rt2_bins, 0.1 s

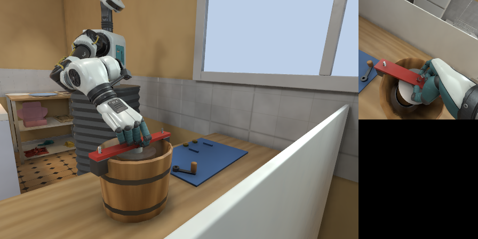R 506 -623 169, 11 26 -96, 93 -38 1, 18, tips 16 24 107, 17 68 108, 6 45 63, -10 43 56, -22 42 51. Base. Camera 746 -1074 366, -26 94 -23, 96 28 4

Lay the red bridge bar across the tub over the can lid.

0 128 128 128 128 128 128 247 127 124 129 127 133 130 128 128 128 128 128 128 128 128 128 128 128 128
